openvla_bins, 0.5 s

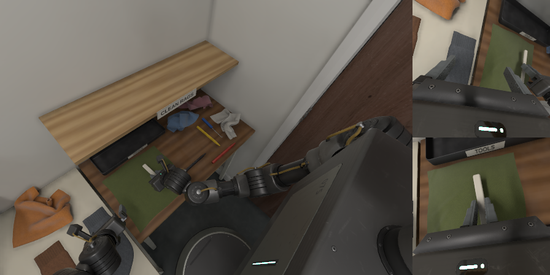R -223 163 854, -59 5 80, 63 -59 50, 17. L -334 287 666, -38 -3 92, 68 -68 26, 110. Camera 868, 13 -56 -82

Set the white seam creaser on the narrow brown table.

121 141 136 126 132 133 17 128 128 128 128 128 128 255
